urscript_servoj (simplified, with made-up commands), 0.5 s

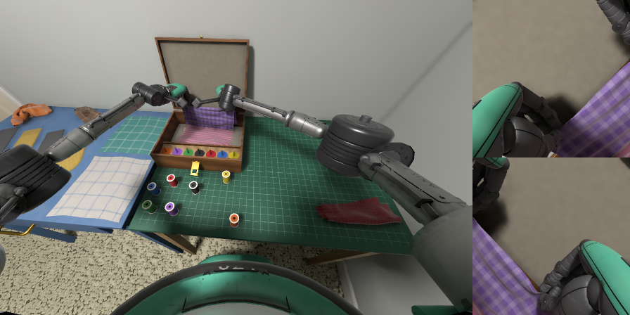R joints 75 4 -82 55 18 -47 63, 705 54 147, 39 0 -92, 91 18 38, 0, tips 15 34 124, 21 48 125, 4 46 124, -13 47 122, -28 49 109. L joints 63 38 -61 67 49 -31 12, 722 222 142, 38 -3 -93, -88 31 -37, 0, tips 15 -42 122, 21 -56 124, 4 -56 125, -12 -53 122, -28 -55 110. Torso joints 301. Base. Head 0 48. Camera 108 0 549, 61 0 -79, 0 -100 0
right: servoj([1.3090, 0.0752, -1.4366, 0.9634, 0.3069, -0.8256, 1.1011])
right: rq_move(255)
right: set_thumb([0.015, 0.034, 0.124])
right: set_index([0.021, 0.048, 0.125])
right: set_middle([0.004, 0.046, 0.124])
right: set_ring([-0.013, 0.047, 0.122])
right: set_little([-0.028, 0.049, 0.109])
left: servoj([1.1003, 0.6565, -1.0614, 1.1639, 0.8623, -0.5346, 0.2033])
left: rq_move(255)
left: set_thumb([0.015, -0.042, 0.122])
left: set_index([0.021, -0.056, 0.124])
left: set_middle([0.004, -0.056, 0.125])
left: set_ring([-0.012, -0.053, 0.122])
left: set_little([-0.028, -0.055, 0.110])
set_torso([0.301])
set_base([0.000, 0.000, 0.0000])
set_head([-0.0004, 0.8395])

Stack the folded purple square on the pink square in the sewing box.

right: servoj([1.2725, 0.0883, -1.4376, 0.9959, 0.3090, -0.8453, 1.1060])
right: set_thumb([0.016, 0.042, 0.121])
right: set_index([0.020, 0.041, 0.122])
right: set_middle([0.004, 0.045, 0.124])
left: servoj([1.0662, 0.6659, -1.0664, 1.1749, 0.8667, -0.5390, 0.2074])
left: set_thumb([0.016, -0.043, 0.122])
left: set_index([0.021, -0.054, 0.124])
left: set_middle([0.004, -0.056, 0.124])
set_base([0.000, 0.000, -0.0002])
